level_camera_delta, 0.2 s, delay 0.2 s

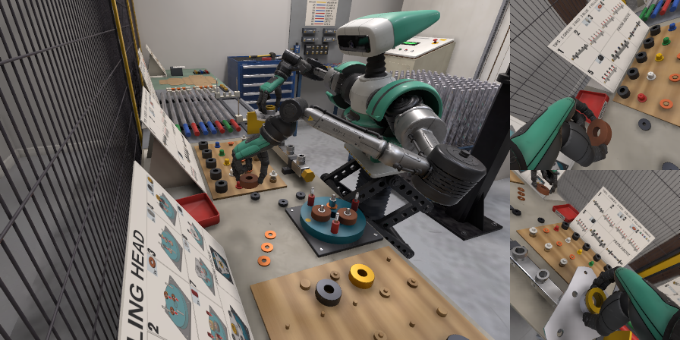R 67 325 1112, 0 100 -1, -86 0 -51, 39, tips 16 19 124, 23 73 125, 6 74 125, -10 43 55, -22 42 51. L -11 362 616, 0 100 0, 98 0 -20, 28, tips 15 -17 124, 15 -75 125, 6 -45 63, -10 -42 56, -22 -42 51. Base. Camera 480, 1 48 88, 100 -1 0

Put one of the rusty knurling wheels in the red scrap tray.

R501498499500500500485t501534489i498482495m500483494r500500500l500500500 L504500494500500500485t501480496i502521495m500500500r500501501l500500500 B501495496
